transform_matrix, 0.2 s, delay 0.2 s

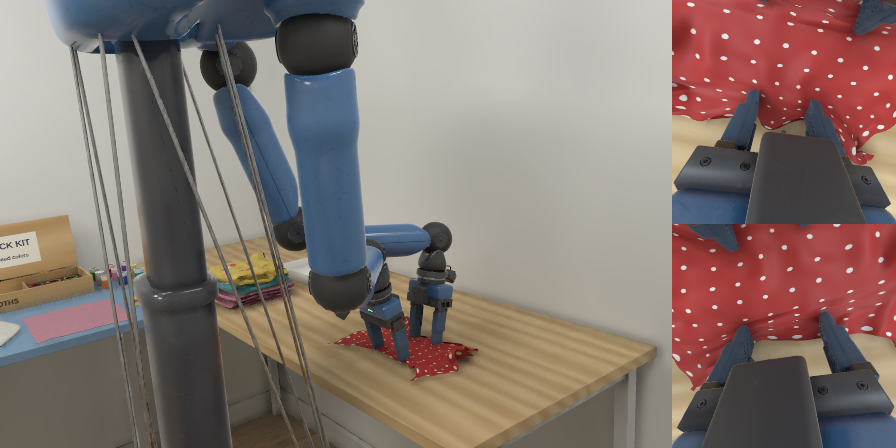R 335 77 816, 21 3 -98, 15 -99 0, 77. L 439 92 816, -20 -5 -98, -24 97 0, 54. Base. Camera -304 -1041 1368, 42 88 -20, 89 -44 -7
right matrix: 0.967 0.149 0.209 0.335 0.145 -0.989 0.031 0.077 0.211 0.000 -0.977 0.816; gripper: 0.077
left matrix: -0.950 -0.240 -0.199 0.439 -0.235 0.971 -0.048 0.092 0.204 0.001 -0.979 0.816; gripper: 0.054
base: 0.000 0.000 0.000

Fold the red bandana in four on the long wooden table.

right matrix: 0.954 0.221 0.203 0.332 0.215 -0.975 0.051 0.073 0.209 -0.005 -0.978 0.813
left matrix: -0.934 -0.295 -0.201 0.446 -0.289 0.955 -0.063 0.096 0.211 -0.001 -0.978 0.814; gripper: 0.058
